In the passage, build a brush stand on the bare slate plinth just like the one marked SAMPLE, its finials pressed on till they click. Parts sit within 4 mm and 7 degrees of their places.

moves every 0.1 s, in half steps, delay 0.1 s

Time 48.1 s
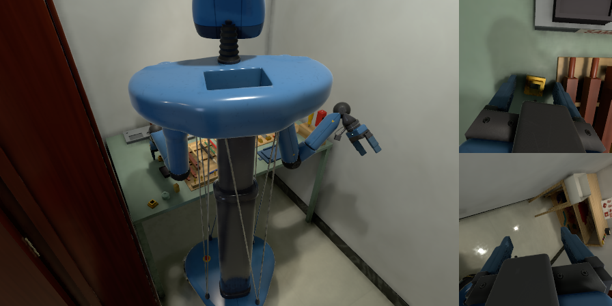C538 R662691494555564447514430430094e577711507 L397758572491597524593500536073e442714490

hold
L500494498
L498484496
L489466493
L479442488
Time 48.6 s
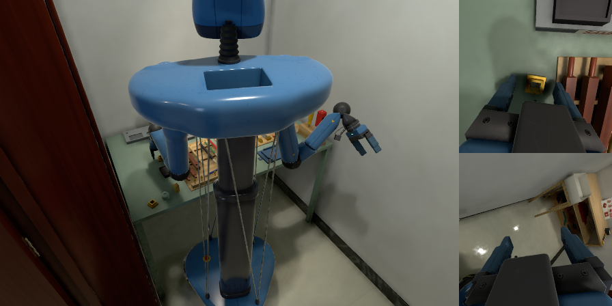C538 R662691494555564447514430430094e577711507 L396754571491597524593500536073e442714491

L463428496498504500500
L449428516496514502500
L438442537493522509500
L427458552492522517500
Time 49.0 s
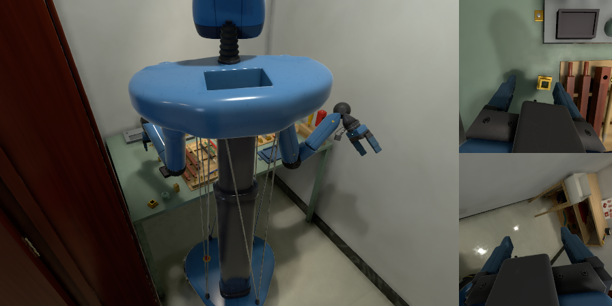C538 R662691493555564447514430430094e577711507 L385739574490597523596504527073e434712501

L422474563494516521500
L425490569501512524500
L430500574504512522500
L434504578505514513500
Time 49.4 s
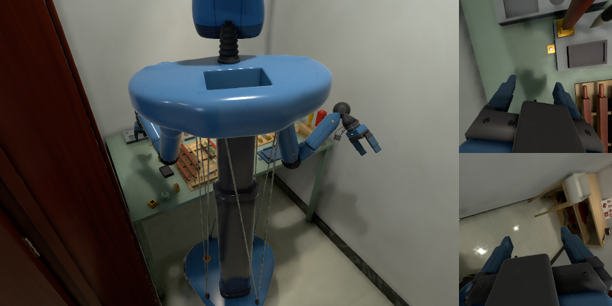C538 R662691494555564447514430430094e577711507 L371736587479595522597518517073e427708511

L438506581506516503500
L439506583508518497500
L442506579510518495500
L448508572509516493500
